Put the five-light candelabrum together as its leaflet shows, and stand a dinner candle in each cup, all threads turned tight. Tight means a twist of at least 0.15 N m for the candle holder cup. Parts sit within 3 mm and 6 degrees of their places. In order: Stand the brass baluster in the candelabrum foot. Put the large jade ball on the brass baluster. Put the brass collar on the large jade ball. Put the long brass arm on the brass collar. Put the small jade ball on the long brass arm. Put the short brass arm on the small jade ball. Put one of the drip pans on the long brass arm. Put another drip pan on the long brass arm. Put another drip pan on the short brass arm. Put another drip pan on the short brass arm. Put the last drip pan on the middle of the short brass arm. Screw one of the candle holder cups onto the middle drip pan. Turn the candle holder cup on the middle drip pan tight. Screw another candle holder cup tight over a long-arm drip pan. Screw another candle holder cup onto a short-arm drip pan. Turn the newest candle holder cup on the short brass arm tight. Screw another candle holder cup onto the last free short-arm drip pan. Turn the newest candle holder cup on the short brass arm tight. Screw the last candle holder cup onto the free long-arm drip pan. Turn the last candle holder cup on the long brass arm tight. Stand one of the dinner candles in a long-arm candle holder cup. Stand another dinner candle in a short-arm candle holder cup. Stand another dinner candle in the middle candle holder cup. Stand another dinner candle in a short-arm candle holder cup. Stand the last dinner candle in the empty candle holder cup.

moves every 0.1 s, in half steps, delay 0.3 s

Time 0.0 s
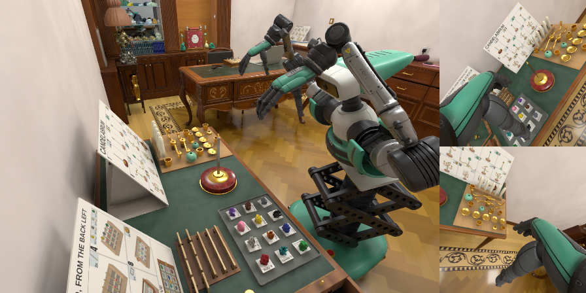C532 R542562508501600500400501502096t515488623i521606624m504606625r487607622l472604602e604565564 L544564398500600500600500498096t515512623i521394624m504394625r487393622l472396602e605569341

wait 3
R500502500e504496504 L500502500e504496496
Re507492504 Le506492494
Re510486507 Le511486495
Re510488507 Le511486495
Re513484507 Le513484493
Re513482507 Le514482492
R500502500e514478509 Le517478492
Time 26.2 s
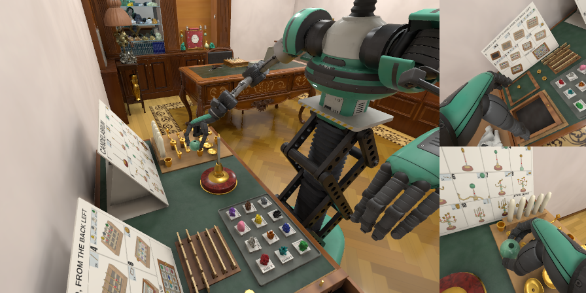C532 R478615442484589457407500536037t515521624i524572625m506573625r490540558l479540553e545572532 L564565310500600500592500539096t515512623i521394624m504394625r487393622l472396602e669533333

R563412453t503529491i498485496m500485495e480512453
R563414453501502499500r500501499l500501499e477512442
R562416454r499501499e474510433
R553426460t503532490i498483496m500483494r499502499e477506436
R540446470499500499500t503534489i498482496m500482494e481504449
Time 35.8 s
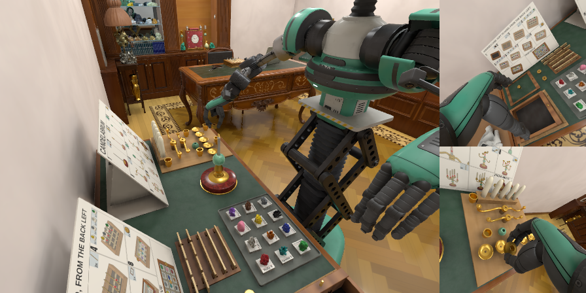C532 R496604459503600499407503537021t516530623i524565625m506566625r490543556l478542551e539567532 L564565310500600500592500539096t515512623i521394624m504394625r487393622l472396602e669533333

R516454421e419418436
R511456428e425402439
R514452422e438404424
R516452421500500500500e453416420
R512460435e471436433
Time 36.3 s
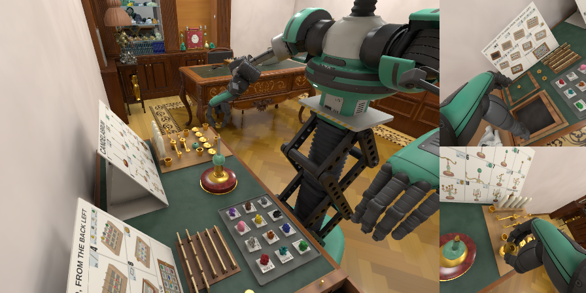C532 R500592437504600499407504537021t516530623i524565625m506566625r489543556l478542551e522556512 L564565310500600500592500539096t515512623i521394624m504394625r487393622l472396602e669533333

R508474459t504532486e485460456
R503488483e495482480
R501496496499500499500
hold
hold
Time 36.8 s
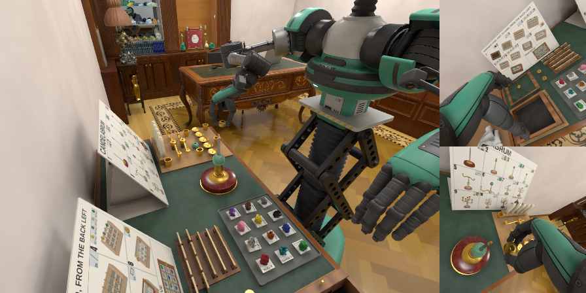C532 R503584423503600499407503537021t516530623i524565625m506566625r489543556l478542551e515542498 L564565310500600500592500539096t515512623i521394624m504394625r487393622l472396602e669533333

R493502481e498488480
R485506462500500503500e494474465
R484508454501500504500e494468456
R485510462e496472462
R491512476e499478476
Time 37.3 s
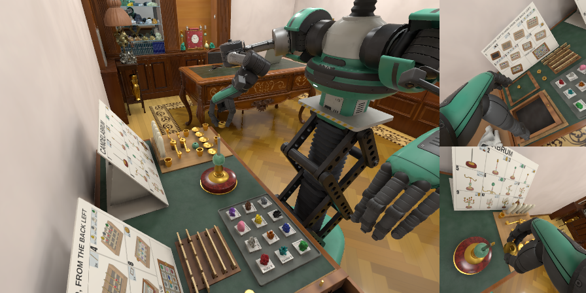C532 R502584419503600499407504538021t516530623i524565625m506566625r489543556l478542551e515539495 L564565310500600500592500539096t515512623i521394624m504394625r487393622l472396602e669533333

R496516490e499486490
R500516500e499492496
R501516501e499494499
R500510500
hold
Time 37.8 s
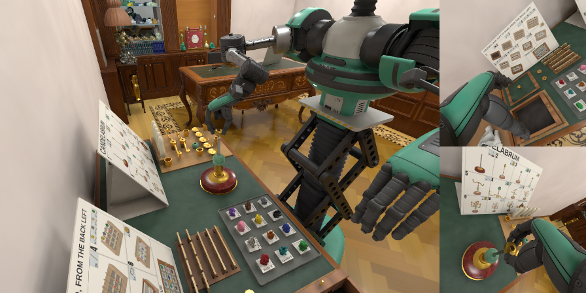C532 R499588414502600500407502538021t516530623i524565625m506566625r489543556l478542551e514534489 L564565310500600500592500539096t515512623i521394624m504394625r487393622l472396602e669533333

hold
hold
R500508500499500501500
R500524500499500504500
R501546501
R501560501
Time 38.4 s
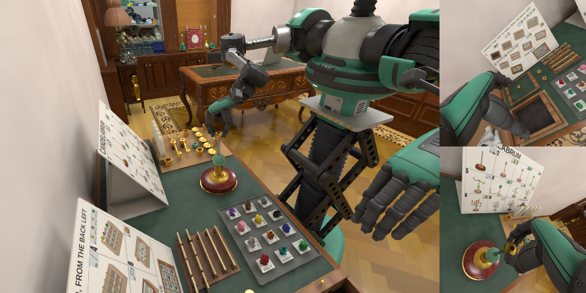C532 R499589414502600499407502538021t516530623i524565625m506566625r489543556l478542551e514534489 L564565310500600500592500539096t515512623i521394624m504394625r487393622l472396602e669533333

R500566500
R500562500e506522494
R500548500
R499530501
R501514501
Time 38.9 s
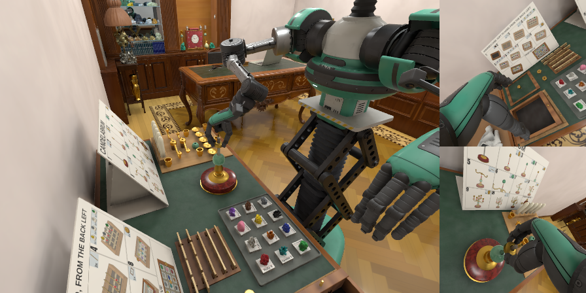C532 R499603414501600499407501538021t516530623i524565625m506566625r489543556l478542551e515541488 L564565310500600500592500539096t515512623i521394624m504394625r487393622l472396602e669533333

Rt503531486m500483492
hold
hold
Rt501517495i498491498m500491497
R500498500t501500500i499500500m499500500
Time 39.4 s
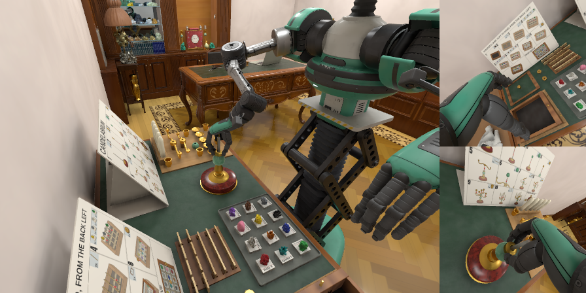C532 R499608414500600499407501538021t515530623i524565625m506566625r489543556l478542551e516542488 L564565310500600500592500539096t515512623i521394624m504394625r487393622l472396602e669533333

R500496500t500499500i500501500m500501500
Rt500499500i500502500m500501500
R500494500t500499500i500502500m500502500
R499490501t500498500i500502500m500502500
R496476513t500491500i500507500m500508500r500498504l500499503
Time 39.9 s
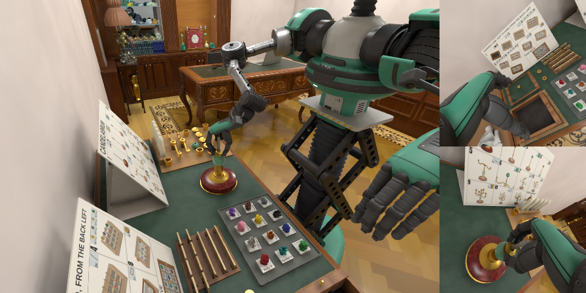C532 R499608414500600499407501538025t515527624i524568625m506568625r489543556l478542551e516542488 L564565310500600500592500539096t515512623i521394624m504394625r487393622l472396602e669533333

R490466530500498500500t500492500i500506500m500506500r500499503
R476480562500496500500i500504500m500503500r500498507l501498506
R464506590500494500500r500500504e498484593
R451524605501492499500r500500504l500500503e505486603
R443526602501492499500r500500502l500500502e512488602
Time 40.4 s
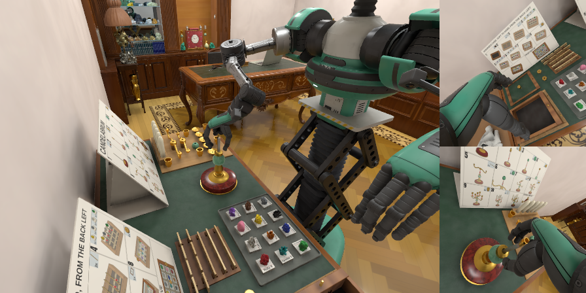C532 R497603420500600499407500536040t515519624i524574625m506575625r490541560l478540555e515539495 L564565310500600500592500539096t515512623i521394624m504394625r487393622l472396602e669533333

R430526592501490499500r500500502e517488589
R419528581501488501500
R412528573501490501500r500499501l501500501
R408532572500492500500
R405530569500494500500r500499501
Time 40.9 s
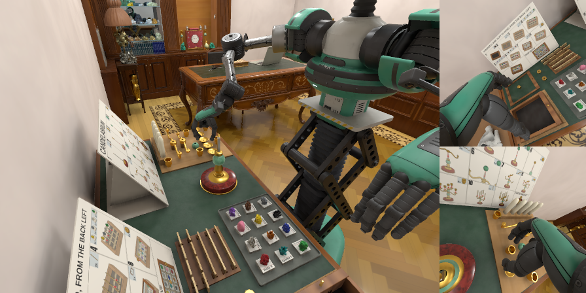C532 R481609444500600499404501528041t515519624i524574625m506575625r490541565l478539559e518536518 L564565310500600500592500539096t515512623i521394624m504394625r487393622l472396602e669533333

R405530569500496500500e510498521
R408530569501496501500e505498511
R413528565501496501500e503500506
R430524551
R450516534499498501500
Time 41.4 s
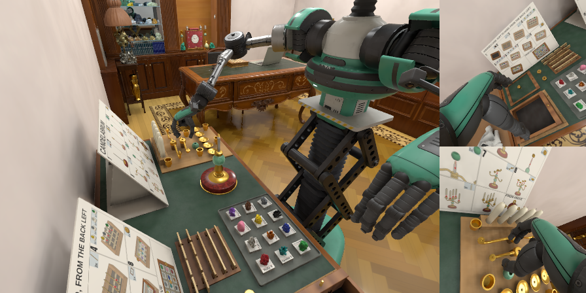C532 R458617462501600500403501523041t515519624i524574625m506575625r490540566l479539559e521536526 L564565310500600500592500539096t515512623i521394624m504394625r487393622l472396602e669533333

R474508517
hold
hold
hold
hold
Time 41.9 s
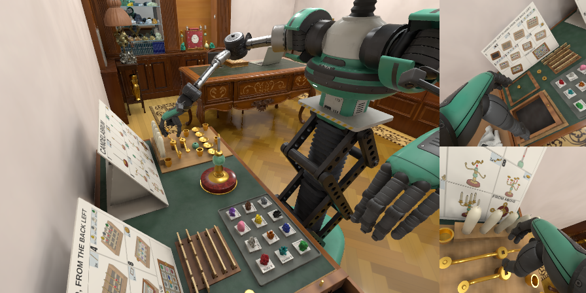C532 R446621471500600500402500521041t515519624i524574625m506575625r490540566l479539559e521538526 L564565310500600500592500539096t515512623i521394624m504394625r487393622l472396602e669533333

R500522500
R501542501
R503552500
R501544501
R501526501
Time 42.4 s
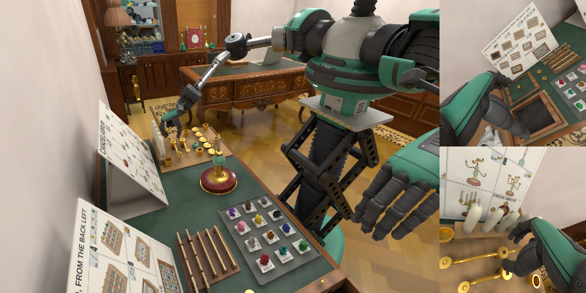C532 R447625471500600500402500521041t515519624i524574625m506575625r490540566l479539559e521540524 L564565310500600500592500539096t515512623i521394624m504394625r487393622l472396602e669533333

R500508500
hold
hold
Rt500502500i500498500m501498500
Rt500508500i500492500m501492500
Rt500511500i500488500m500489500
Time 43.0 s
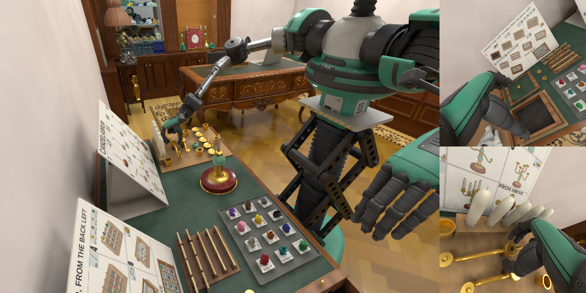C532 R447631471500600500402500521041t515519624i524574625m506575625r490540566l479539559e521542523 L564565310500600500592500539096t515512623i521394624m504394625r487393622l472396602e669533333

Rt500510500m500490500
Rt500502500m500498500
Rt500507498i499497499m500497498
Rt502524492i498489496m499489495r500500498l500500498
Rt504538483i497482493m499481491r500500497
R500494500t505541480i497480491m499480490l501500497
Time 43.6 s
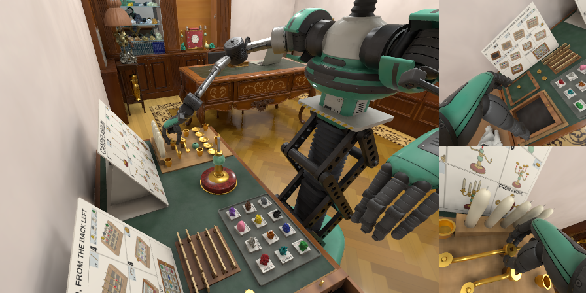C532 R447631471500600500402500521024t515526624i524564626m507566625r490540566l479539559e521542523 L564565310500600500592500539096t515512623i521394624m504394625r487393622l472396602e669533333

R503472500t505541480i497478491m499478490r500500497
R510448499r500500497l501501498
R537434495t504537483i496480493m499480491l501500498e508466534
R570434488t504534485i495483494m500481492r500500497l500500498e513464543
R592438483t504531488i495485495m500483493l500500498
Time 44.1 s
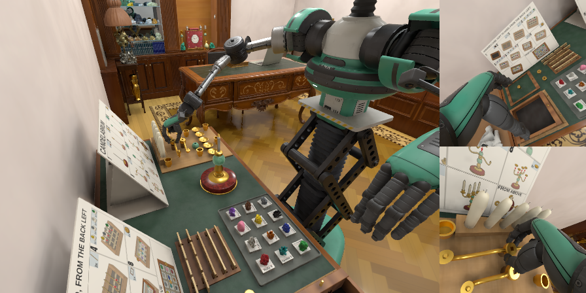C532 R448626471500600500402500521020t515529624i526563625m506565625r490540562l479540556e521540525 L564565310500600500592500539096t515512623i521394624m504394625r487393622l472396602e669533333

R602442479t503527490i496486495m500485494r500501497l500500498
R602442471t502524491i497487495m500486494l500501498
R600442462t502523492i498488496m501487495r500501498
R593442452501498499500t502522493m501488495r500501499l500501499
R586442442r500501499l500501499e485486479
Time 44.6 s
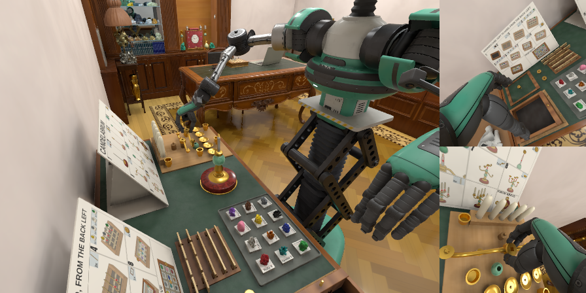C532 R469611466499600500402500521021t516528624i524563625m505565625r490541558l479540553e525534535 L564565310500600500592500539096t515512623i521394624m504394625r487393622l472396602e669533333

R578444431r500501499e474486459
R568444418e466490439
R557444409e462492423
R548446403t502523492r499501499e462492412
R541448402e466490405
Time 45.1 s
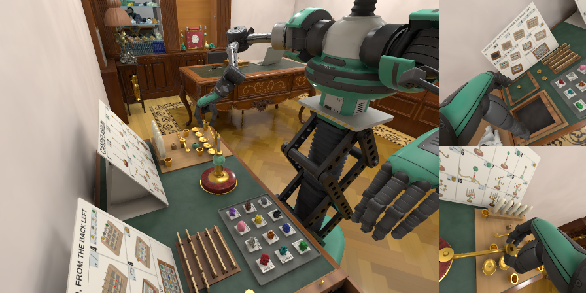C532 R490597451500600500402500520021t516528624i524563625m506565626r490542556l478541551e521531529 L564565310500600500592500539096t515512623i521394624m504394625r487393622l472396602e669533333

R536450404t502524491m499487494e475492405
R528458423e484490418
R519472448t502525491i498487496
R509486475t502526491m500486494
R503494492499498499500t502527490i497486495
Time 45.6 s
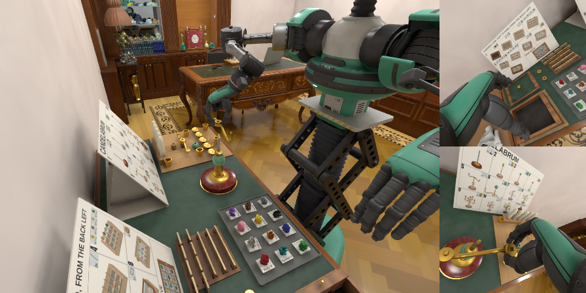C532 R500585427500600501402500520021t516528624i524563625m505565625r489543556l478542551e514529506 L564565310500600500592500539096t515512623i521394624m504394625r487393622l472396602e669533333

Ri497487495
Rt502525491
R499500496
R493502473
R488504450
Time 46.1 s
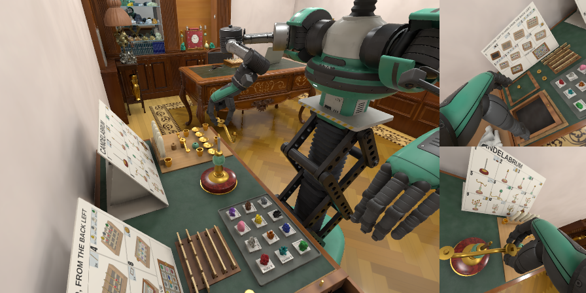C532 R501583424501600500402501520021t515528624i524563625m505565625r489543556l478542551e513529503 L564565310500600500592500539096t515512623i521394624m504394625r487393622l472396602e669533333

R488510447
R491514462
R496518482
R499520496
R501522501
